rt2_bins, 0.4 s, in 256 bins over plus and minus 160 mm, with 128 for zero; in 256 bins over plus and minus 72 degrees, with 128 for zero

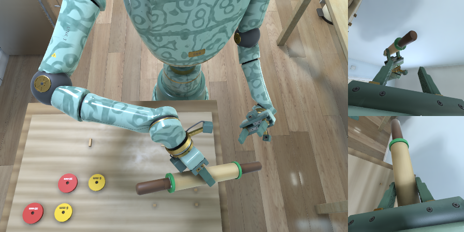R 546 -99 200, 58 40 -71, 69 22 69, 45. L 450 97 130, 55 -65 52, 8 66 75, 60. Base. Camera 650 -220 914, -39 11 -91, 26 97 0

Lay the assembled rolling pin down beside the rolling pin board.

0 118 103 108 143 155 114 176 126 129 127 128 128 128 115 128 128 128
